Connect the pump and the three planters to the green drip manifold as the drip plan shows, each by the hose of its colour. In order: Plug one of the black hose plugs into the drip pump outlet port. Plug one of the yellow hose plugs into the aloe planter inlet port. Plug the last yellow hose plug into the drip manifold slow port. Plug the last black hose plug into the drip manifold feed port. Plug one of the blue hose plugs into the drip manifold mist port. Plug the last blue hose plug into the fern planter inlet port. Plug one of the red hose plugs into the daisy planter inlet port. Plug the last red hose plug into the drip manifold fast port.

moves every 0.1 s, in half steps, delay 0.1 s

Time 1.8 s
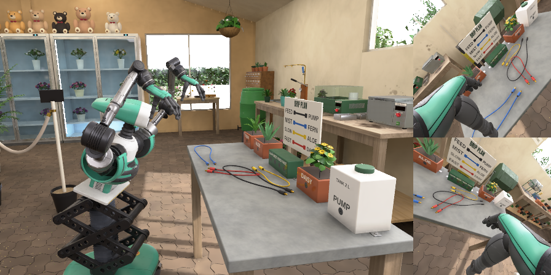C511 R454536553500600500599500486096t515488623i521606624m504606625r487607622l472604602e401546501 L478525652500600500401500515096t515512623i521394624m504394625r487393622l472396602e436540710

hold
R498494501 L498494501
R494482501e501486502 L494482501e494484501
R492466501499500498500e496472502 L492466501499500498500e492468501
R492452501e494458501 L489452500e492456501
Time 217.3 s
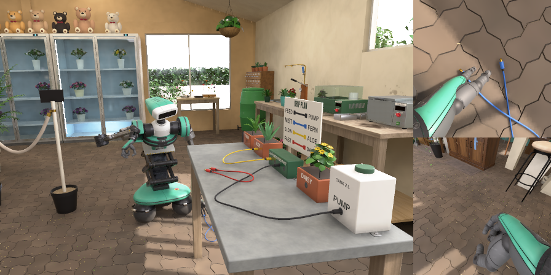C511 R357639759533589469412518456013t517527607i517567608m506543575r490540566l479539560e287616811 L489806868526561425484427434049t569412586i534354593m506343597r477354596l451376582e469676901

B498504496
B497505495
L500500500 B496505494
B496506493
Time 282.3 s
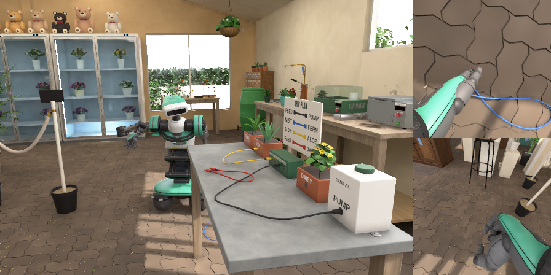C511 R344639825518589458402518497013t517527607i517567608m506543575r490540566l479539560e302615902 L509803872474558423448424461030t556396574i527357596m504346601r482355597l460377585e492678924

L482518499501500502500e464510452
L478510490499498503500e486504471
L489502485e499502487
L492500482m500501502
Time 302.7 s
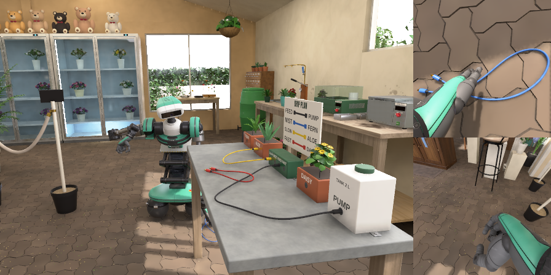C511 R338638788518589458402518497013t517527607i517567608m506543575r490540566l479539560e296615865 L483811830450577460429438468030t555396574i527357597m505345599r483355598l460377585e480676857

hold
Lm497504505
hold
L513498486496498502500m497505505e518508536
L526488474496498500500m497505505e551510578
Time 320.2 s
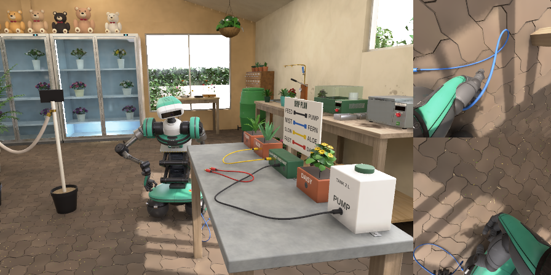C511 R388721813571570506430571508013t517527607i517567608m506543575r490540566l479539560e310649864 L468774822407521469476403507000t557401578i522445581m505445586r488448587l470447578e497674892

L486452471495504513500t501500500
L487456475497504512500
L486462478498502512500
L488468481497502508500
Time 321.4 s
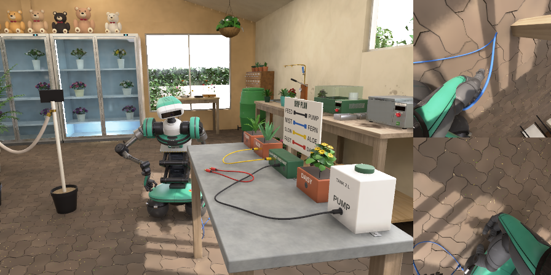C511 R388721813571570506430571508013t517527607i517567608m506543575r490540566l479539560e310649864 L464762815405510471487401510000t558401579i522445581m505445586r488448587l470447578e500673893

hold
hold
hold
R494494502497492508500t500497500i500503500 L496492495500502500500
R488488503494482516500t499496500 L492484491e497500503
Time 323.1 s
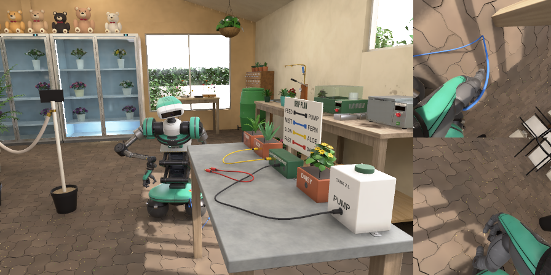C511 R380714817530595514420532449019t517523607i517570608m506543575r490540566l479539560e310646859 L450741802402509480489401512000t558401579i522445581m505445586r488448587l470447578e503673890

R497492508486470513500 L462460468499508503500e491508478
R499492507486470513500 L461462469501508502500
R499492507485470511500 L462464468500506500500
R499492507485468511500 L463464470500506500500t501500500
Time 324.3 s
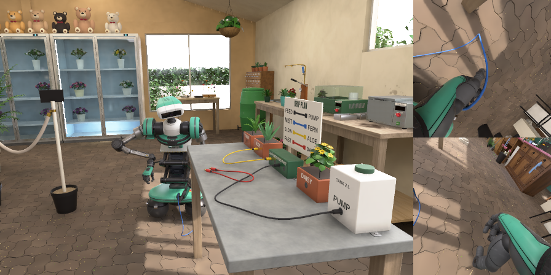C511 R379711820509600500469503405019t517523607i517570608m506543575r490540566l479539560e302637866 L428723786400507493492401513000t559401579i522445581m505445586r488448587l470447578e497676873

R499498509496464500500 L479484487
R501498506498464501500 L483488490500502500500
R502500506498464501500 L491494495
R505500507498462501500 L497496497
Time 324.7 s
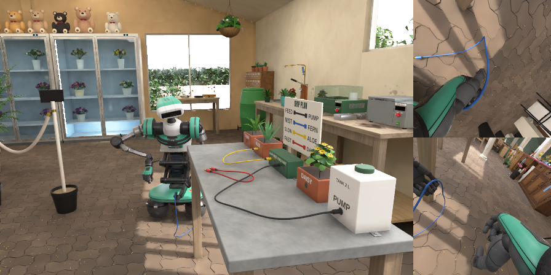C511 R379711821508600500495500400019t517523607i517570608m506543575r490540566l479539560e299631870 L424720784400507495493401513000t559401579i522445581m505445586r488448587l470447578e496676870

R508500508499464503500 L500498500
R511500506500464504500
R515502504500464504500
R519502505500464504500
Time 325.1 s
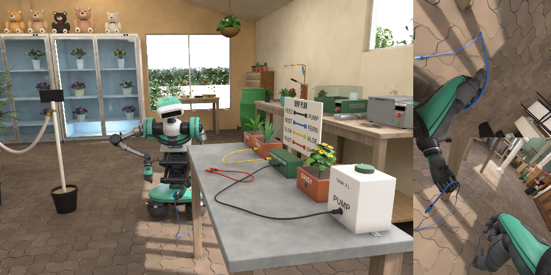C511 R381711823506600501521500402019t517523607i517570608m506543575r490540566l479539560e297628871 L424720784400507495493401513000t559401579i522445581m505445586r488448587l470447578e496676870

R524502505499464507500
R527502506497464508500e507504480
R529504507495464509500
R532504504495464509500
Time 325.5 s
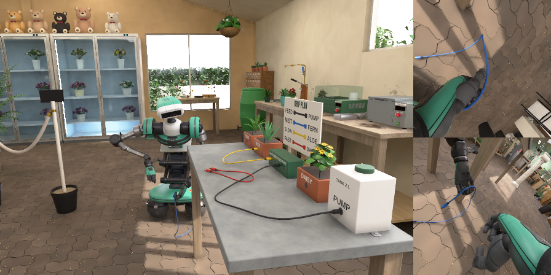C511 R386712824500600500549500413019t517523607i517570608m506543575r490540566l479539560e298629867 L424720783400507495493401513000t559401579i522445581m505445586r488448587l470447578e496676870

R535506507496464511500
R535506507494464511500
R537506506491466510500
R539506505489466509500
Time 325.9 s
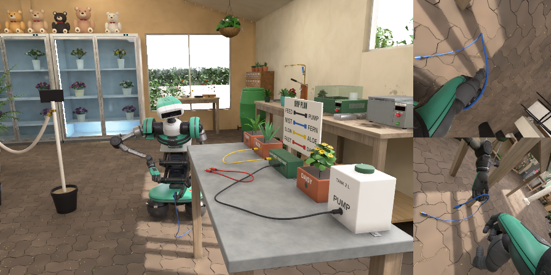C511 R392713825493600496568502426019t517523607i517570608m506543575r490540566l479539560e302633862 L424720784400507495493401513000t559401579i522445581m505445586r488448587l470447578e496676870

R542506506489466509500
R542506506490466511500
R543508508489468509500e527520462
R544508507488468507500
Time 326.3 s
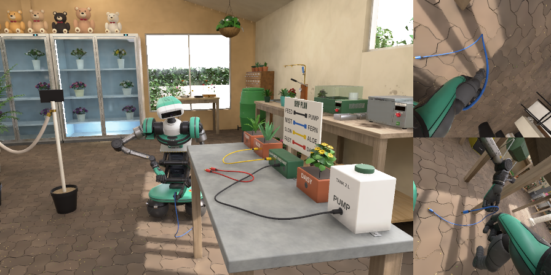C511 R400715826488598486583502445019t517523607i517570608m506543575r490540566l479539560e306638855 L424720784400507495493401513000t559401579i522445581m505445586r488448587l470447578e496676870

R544508507486468508500
R544508507486468508500
R543508508485468506500
R542510506485470506500
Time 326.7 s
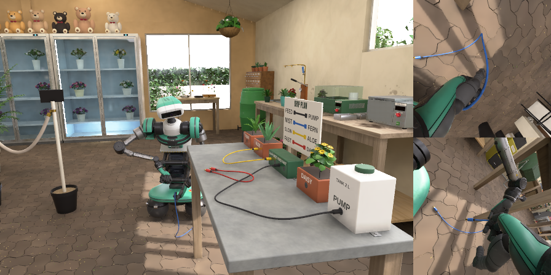C511 R410717826487596473594503465019t517523607i517570608m506543575r490540566l479539560e313642848 L424720784400507495493401513000t559401579i522445581m505445586r488448587l470447578e496676870

R542510506485470506500
R543510508485470504500
R543510508484470503500
R538510508486474502500e531510476
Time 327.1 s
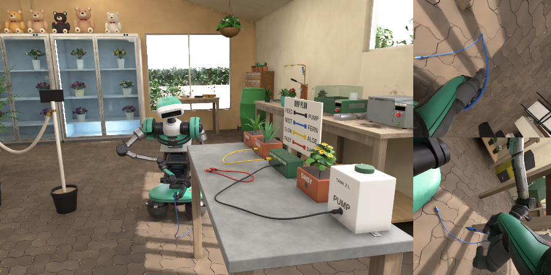C511 R419719827492591459599504489019t517523607i517570608m506543575r490540566l479539560e319646843 L424720784400507495493401513000t559401579i522445581m505445586r488448587l470447578e496676870

R523506503490484502500
hold
hold
hold
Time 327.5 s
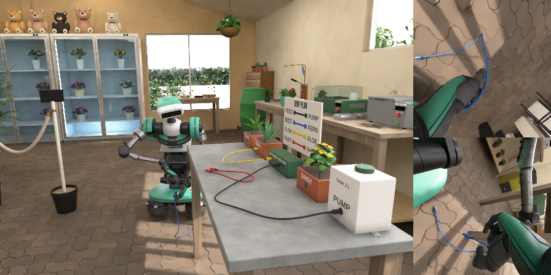C511 R422720827494589454600505496019t517523607i517570608m506543575r490540566l479539560e322647841 L424720784400507495493401513000t559401579i522445581m505445586r488448587l470447578e496676870

R507510495498502501500
R510520489496506500500
R514530483494508501500
R517536480492510501500
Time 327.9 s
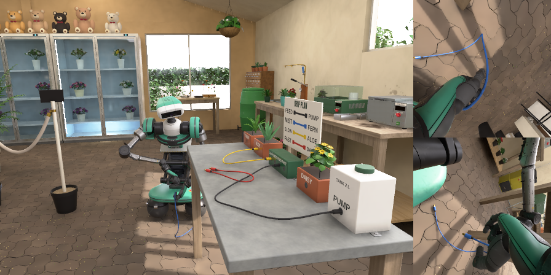C511 R424723826493588453600505493019t517523607i517570608m506543575r490540566l479539560e324650841 L424720784400507495493401513000t559401579i522445581m505445586r488448587l470447578e496676870

R521542478491510499500
R521544478491510499500
R521542478489510500500
R519538479490510502500
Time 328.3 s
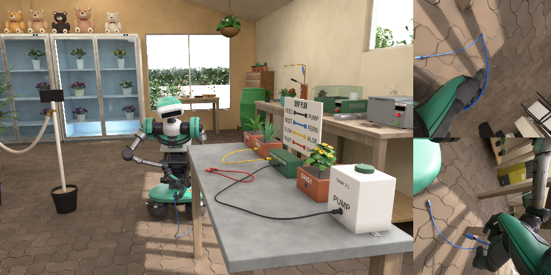C511 R428731821489585448599505486019t517523607i517570608m506543575r490540566l479539560e332657843 L424720784400507495493401513000t559401579i522445581m505445586r488448587l470447578e496676870

R516532482492510501500e532522504
R513526484494508501500
R508516492
hold
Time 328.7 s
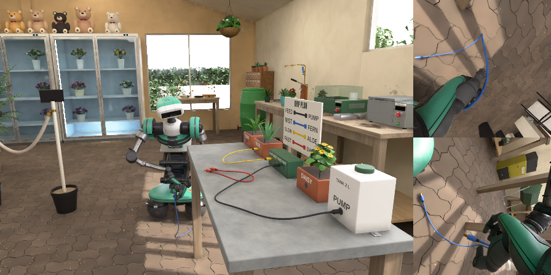C511 R431738817484582445598505479019t517523607i517570608m506543575r490540566l479539560e337661844 L424720783400507495493401513000t559401579i522445581m505445586r488448587l470447578e496676870

hold
hold
R499502494t501502500i500498500
R500506485t500503499i500497499m500500499l500500499
R499510478499498498500t501502500i500499500m499500500l501500500
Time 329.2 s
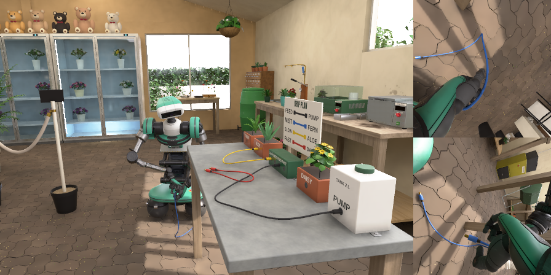C511 R431738816484582445598505479017t517524607i517569608m506543575r490540566l479539560e337661844 L424720784400507495493401513000t559401579i522445581m505445586r488448587l470447578e496676870

R499512477t500501500
R497514477500498500500
R499514477
R498512479502498499500m501500500
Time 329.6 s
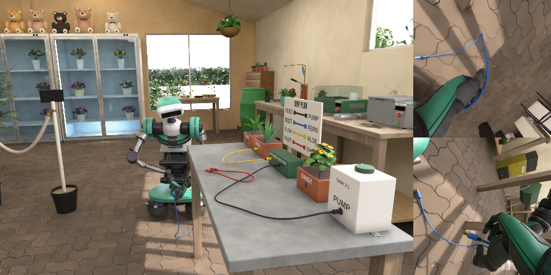C511 R431741811485582444598504481015t517526606i517568608m506543574r490540566l479539560e338661843 L424720784400507495493401513000t559401579i522445581m505445586r488448587l470447578e496676870

R499510483
R498506490
hold
hold
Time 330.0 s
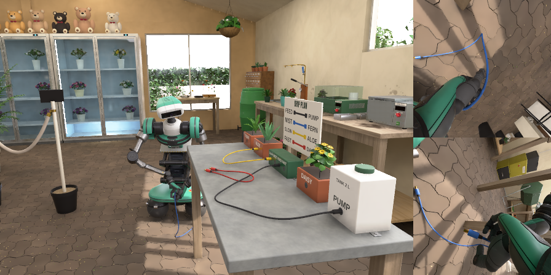C511 R431743808486582445598504481015t517526606i517568608m507543574r490540566l479539560e339661842 L424720784400507495493401513000t559401579i522445581m505445586r488448587l470447578e496676870

Rt500503500i500497500
Rt501505500i501495500
Ri501495500
Ri500495500
Ri500495500
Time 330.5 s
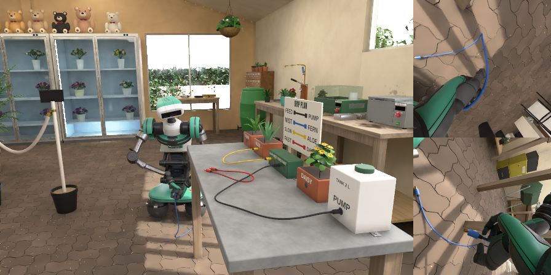C511 R431743808486582445598504481007t518530606i518563608m507543574r490540566l479539560e339661842 L424720784400507495493401513000t559401579i522445581m505445586r488448587l470447578e496676870

Rt500501500i501495500
Rt500503500i501495500
Rt500504500i501495500
Rt500504500i500495500
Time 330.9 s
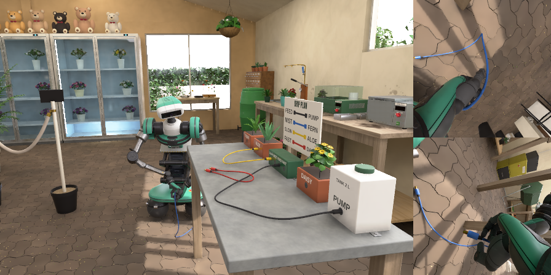C511 R431743808486582445598504481003t518533607i519557608m507543574r490540566l479539560e339661842 L424720784400507495493401513000t559401579i522445581m505445586r488448587l470447578e496676870

Rt499503500i500495500
Rt500500499i500499500
Rt501508495i502491494m500500499r500501499l500500499
Rt502517490i504484488m500500497r500500497l500500497
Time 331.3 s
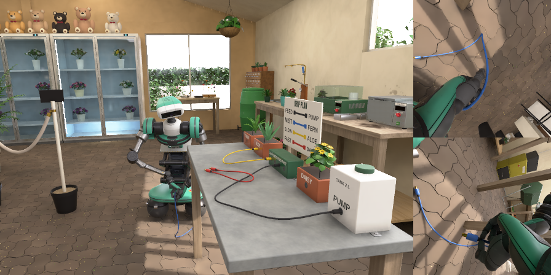C511 R431743808486582445598504481000t518535607i519554609m507543574r490540566l479539560e339661842 L424720784400507495493401513000t559401579i522445581m505445586r488448587l470447578e496676870

Rt503522486i505479484
Rm500500497r500500497l501500497
Rt502520487i504481486m500500497r500500497
Rt502517490i504484489m500500497r500500497l501501498
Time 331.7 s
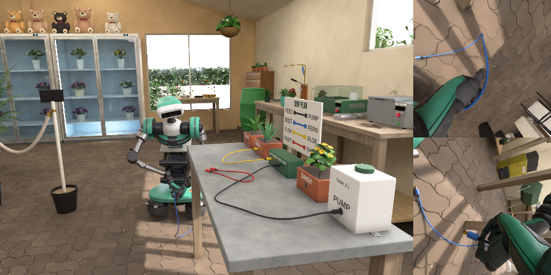C511 R431743808486582445598504481000t518536606i519552608m507543571r490540562l479539556e339661842 L424720784400507495493401513000t559401579i522445581m505445586r488448587l470447578e496676870

Rt501512493i503488492m500500497r500500497l500500498
Rt501511494i502489493m500500497r500500497l500500498
Rm500500497l500500498
Rm500500497r500501498l500501498
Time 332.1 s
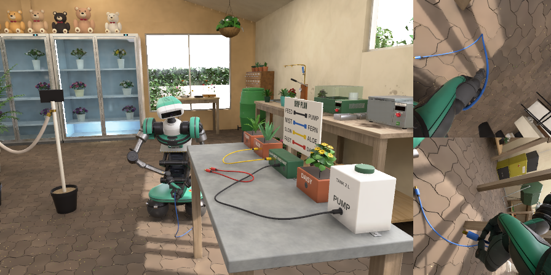C511 R431743808486582445598504481000t518536606i519552608m507543567r491540559l479539553e339661842 L424720784400507495493401513000t559401579i522445581m505445586r488448587l470447578e496676870

hold
R501498502502498499500m500501498l500501499
R500494504504496498500r499501499l500501499 L500498500
R499490507508494494500 L500496500
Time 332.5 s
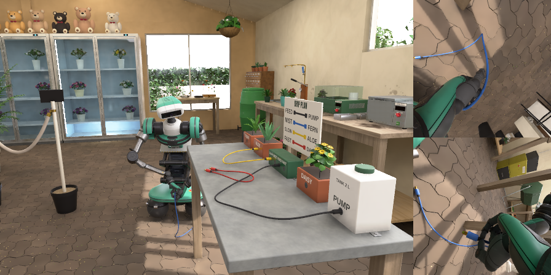C511 R431743808487583445598504482000t518536606i520552608m507544564r491541557l479541552e338660842 L424720784400507495493401513000t559401579i522445581m505445586r488448587l470447578e496676870

R497486508514492492500 L498494501
R498480510519488489500m500501499r500502499l500501499 L497492503
R497476514522484486500 L497490503e495502504
R498472516525484483500t501513493i502488492 L497488503
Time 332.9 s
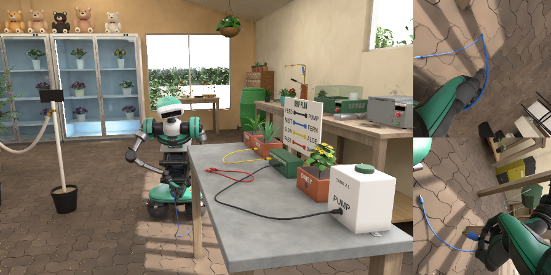C511 R431740811496589454599499489000t518536606i520552608m507545563r490542556l478542551e333655839 L423719784400507495493401513000t559401579i522445581m505445586r488448587l470447578e496676870

R496470517529484481500t501515492i502486491 L496488502
R497466514531484480500t502517490i503484489 L496488502
R497466512531484480500t502519488i504482487 L498490501
R497468512530486478500t503521486i505480485 L499490503
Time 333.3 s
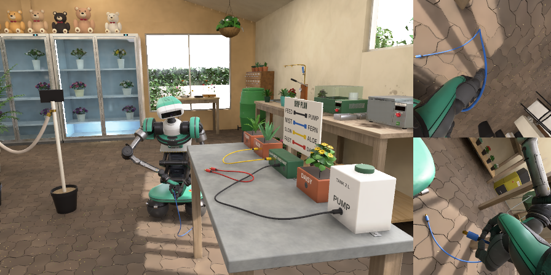C511 R430734815512595473599487499000t518536606i519552608m507545562r490543556l478542550e329644832 L423717784400507495493401513000t559401579i522445581m505445586r488448587l470447578e496676871

R496468511530486478500t503523485i505479483 L497488503
R496468511531488476500 L497488503
R497466508531490476500 L496488502
R495468509531490476500t503523484 L497490503
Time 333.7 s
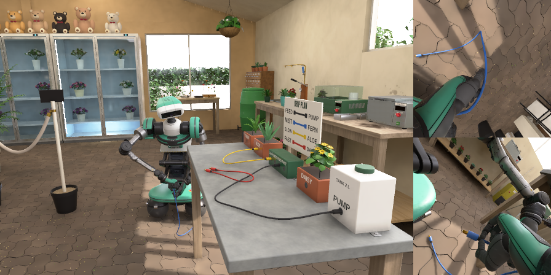C511 R430727818532595498595468503000t518536606i519552608m507545562r490543556l478542550e330634825 L422715785400507495492401513000t559401579i522445581m505445586r488448587l470447578e496676871

R494466507529490477500 L497488503
R494466507529492477500 L497488503
R496466506529494477500 L496488502
R495468504529496477500 L496488502
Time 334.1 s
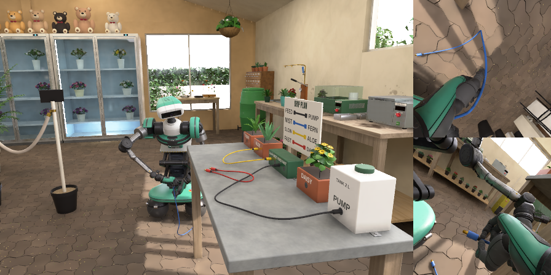C511 R430720820545588516589454500000t518536606i519552608m507545562r490543556l478542550e331629822 L422713785400507495493401513000t559401579i522445581m505445586r488448587l470447578e497676872

R494466502530498474500t503522486i505480484e497514508 L496488502
R494466501530498474500t503522485e491524515 L497488503
R492466501528500475500t503523484i505479482e488528518 L497488503
R493464499528500475500e489528520 L496488502
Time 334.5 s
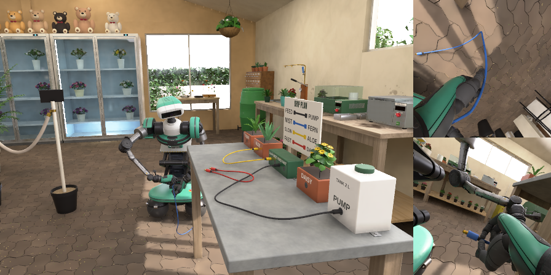C511 R429713821560573534579440490000t518536606i519552608m507545562r490543556l478542550e330632824 L421710786400507495493401513000t559401579i522445581m505445586r488448587l470447578e497676872

R492462497528502475500 L496488502
R492462497528504475500 L497488503
R494460496531506476500 L497490503
R494460492531506476500 L496488502
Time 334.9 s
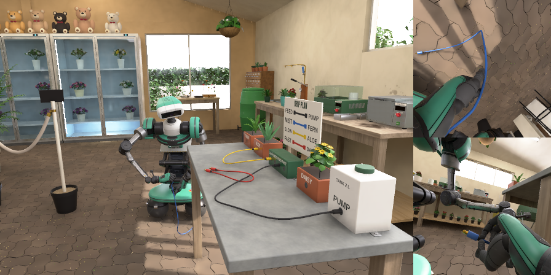C511 R428704821572553545567430475000t518536606i519552608m507545562r490543556l478542550e329637828 L420708786400507495493401513000t559401579i522445581m505445586r488448587l470447578e497676872

R494460492529508477500t503522486i505480484 L496488502
R493460490528510475500t503522485i505479483 L497488503
R493458490529510477500t503522486i505480484 L497488503
R493460490529512477500t503522485i505479483 L497488503
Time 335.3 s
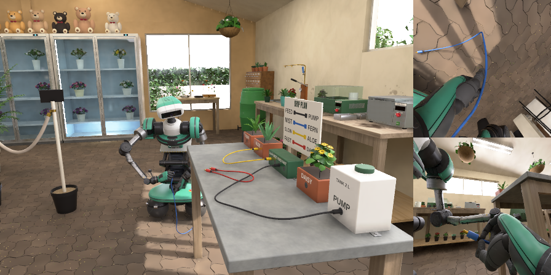C511 R428695819582529549552427456000t518536606i519552608m507545562r490543556l478542550e327640831 L420706787400507495492401513000t559401579i522445581m505445586r488448587l470447578e497676872

R494460487530514478500t503522486i505480484 L496488502
R494462487530514478500t502518489i504483487 L496488502
R494462487528514479500i504483488 L496488502
R493466490529516481500t501514492i503486491r500501499e487508516 L497488503e494502502
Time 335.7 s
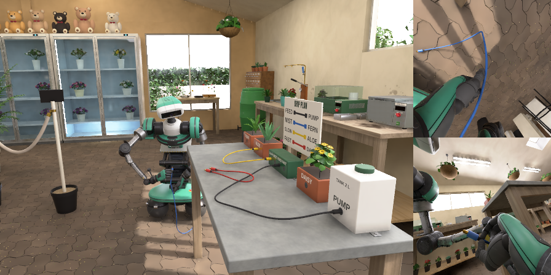C511 R427685815590503543534432435000t518536606i519552608m507545562r490543556l478542550e325643834 L419703787400507495493401513000t558401579i522445581m505445586r488448587l470447578e498676872

R493466488529518481500t501512494i503488493 L497488503
R493466483530518483500t501514492i503486490 L496490502
R494466481530518483500t501512493i503488492 L496490502
R493466479529520486500 L497488503
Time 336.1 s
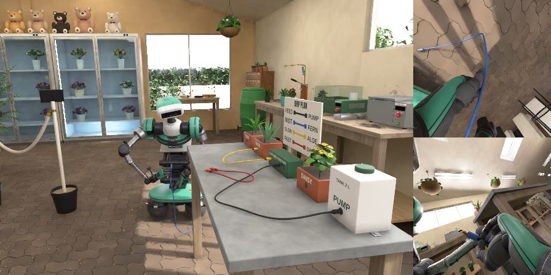C511 R425677811594484530517445418000t518536607i519552609m507545562r490544555l478542550e322644838 L418701788400507495493401513000t558401579i522445581m505445586r488448587l470447578e497676873

R492468477529522486500t501514492i503486490 L497488503t507504501i500498503m500498502r500499497l500504494
R492468475529522487500t502517490i504484488 L497488503t508504502
R493468473529522487500t502519489i504482487r500500501 L496488502t505503501i500499502m500498502l500502496
R494468470530522489500t503521487i505481485 L496488502
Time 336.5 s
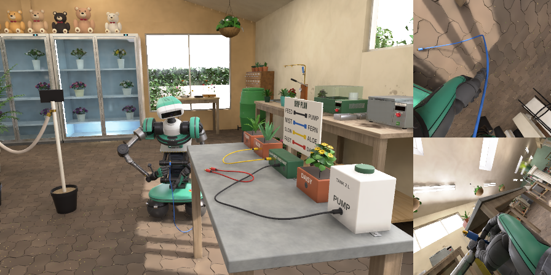C511 R424670805595471511499462407000t518536607i519552609m507545562r490544555l478542550e318645843 L418699788400507495492401513000t565405580i522444584m505443588r488447584l471451573e497676873

R493468468530524489500t502517490i504484488r499500500e485498515 L496488502
R490468467529524492500t501513493i503487491e487496514 L497488503
R491470465530524494500e487496514 L497490503
R491472465530524494500t501512493i503488492 L497488503
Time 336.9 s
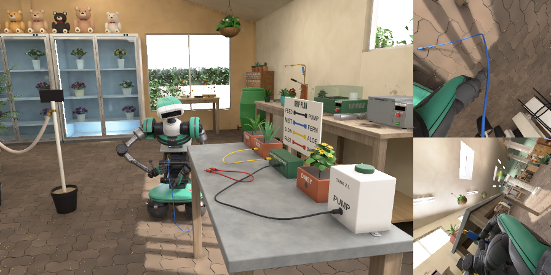C511 R422664799593465491483481403000t518536607i519552609m507545562r489544556l478542550e315645847 L417697788400507495493401513000t564405580i522444584m505443588r488447584l471450573e497676873

R491470465529522496500t501514492i503486490 L497490503
R489458470517516499500t502517490i504484488 L498492501
R491444473506506499500t501514492i503486490 L500496500t500499500
R487430471i503487491 L507498501
